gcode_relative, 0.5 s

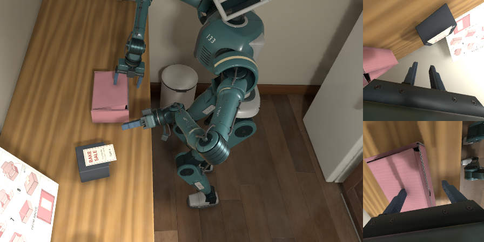R 445 0 100, 20 1 -98, -98 -3 -20, 91. L 440 274 138, 95 7 -31, 16 75 65, 30. Base. Camera 391 1154 1227, -12 -64 -76, -99 7 10

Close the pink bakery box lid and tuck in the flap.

T1 G91 G1 X-0.5 Y-0.7 Z-16.8 A-0.1 B1.0 C0.0 S90.4
T2 G91 G1 X0.4 Y27.5 Z2.8 A19.1 B4.2 C-2.3 S30.2
